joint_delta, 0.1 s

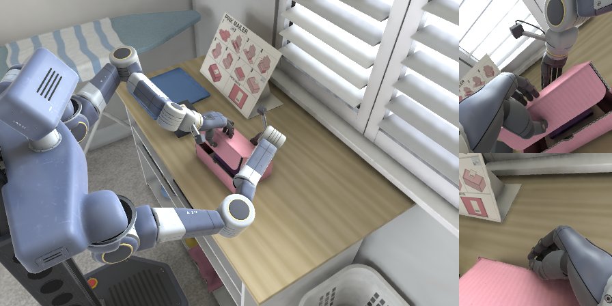R joints 6 75 -72 40 92 -54 40, 658 75 820, -31 68 -67, 94 9 -34, 0, tips 15 44 123, 22 54 126, 4 50 125, -13 50 122, -28 53 109. L joints 29 97 -92 110 44 -83 88, 523 66 907, 26 3 -97, -97 -3 -26, 45, tips 15 -17 124, 21 -77 126, 4 -78 125, -12 -74 122, -27 -76 109. Torso joints 443. Base. Camera 86 -719 1773, 35 60 -72, 86 -52 -1

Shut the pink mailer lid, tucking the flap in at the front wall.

R500500500499500500499500t500502500i500497500m500500500r500500500l500500500 L489474435544359478582483t501494500i500504500m500503500r500502500l499503500 B500500500
